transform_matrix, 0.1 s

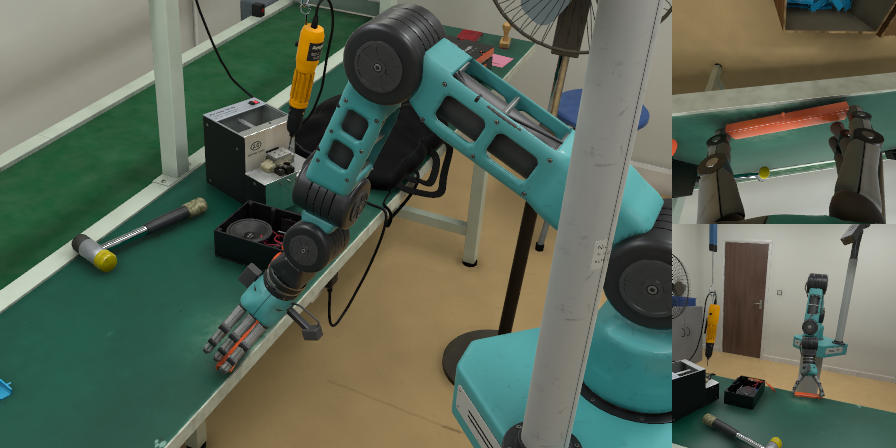R 399 412 773, 28 44 -85, -73 67 10, 105, tips 0 -64 121, 19 68 121, 0 55 123, -19 56 125. Camera -690 643 1657, 80 -28 -53, -31 -95 3
matrix: -0.618 -0.733 0.284 0.399 -0.597 0.673 0.437 0.412 -0.512 0.101 -0.853 0.773; gripper: 0.105; thumb: 0.000 -0.064 0.121; index: 0.019 0.068 0.121; middle: 0.000 0.055 0.123; ring: -0.019 0.056 0.125

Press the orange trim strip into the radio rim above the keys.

matrix: -0.701 -0.647 0.300 0.416 -0.497 0.745 0.445 0.412 -0.511 0.163 -0.844 0.802; gripper: 0.090; thumb: 0.000 -0.057 0.124; index: 0.019 0.058 0.125; middle: 0.000 0.053 0.124; ring: -0.019 0.056 0.124
